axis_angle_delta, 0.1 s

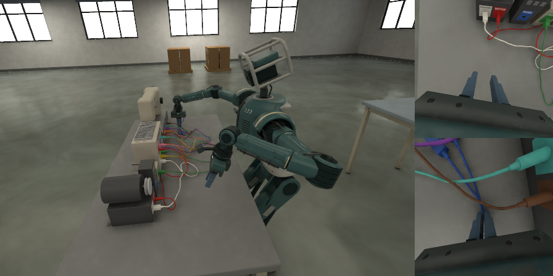R 485 -544 12, 1 5 -100, 99 -13 0, 5. L 356 370 158, 37 -7 -93, -18 -98 0, 29. Base. Camera 417 1030 672, -8 -89 -45, -99 11 -3

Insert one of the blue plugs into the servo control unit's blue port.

right position: 0.2 0.0 -0.3; rotation: 0.59 0.75 0.30 0.3; gripper: 0.5
left position: 0.1 -0.1 0.0; rotation: 0.58 0.82 -0.02 0.1
base: 0.0 0.0 0.0
